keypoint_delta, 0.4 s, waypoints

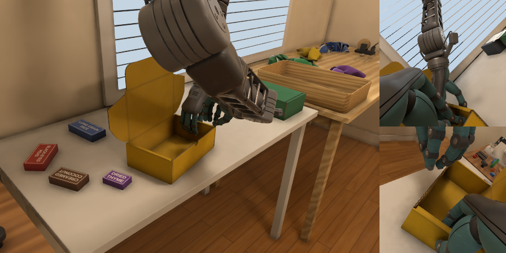R 43 483 926, 4 100 8, -52 9 -85, 5, tips 16 42 122, 21 62 125, 4 62 125, -12 62 122. L 89 401 836, -31 86 40, 34 49 -80, 1, tips 12 -33 122, 22 -48 125, 4 -50 125, -12 -50 122. Base. Camera 1271, 2 46 89, 100 -4 0

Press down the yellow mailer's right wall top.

R500504498502500501507500509t502518492i499489497m500496499r500499500 L526503495477483523479484512t503489497i499506498m500504498r500500500 B500500500
